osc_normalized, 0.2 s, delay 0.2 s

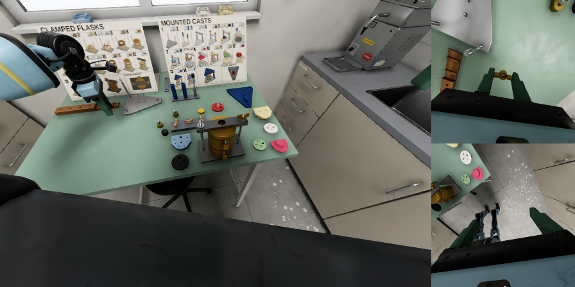R 395 -308 1233, 0 0 -100, 0 -100 0, 110. L 544 482 969, 1 0 -100, -84 -54 -1, 37. Base. Head 8 54. Camera 169 10 1339, 58 8 -81, 14 -99 0

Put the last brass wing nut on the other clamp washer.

[0.000, 0.000, 0.000, 0.000, 0.000, 0.000, -1.00, -0.057, -0.269, 0.128, -0.006, -0.009, -0.027, 0.49, 0.000, 0.000, 0.000, 0.000, 0.000]
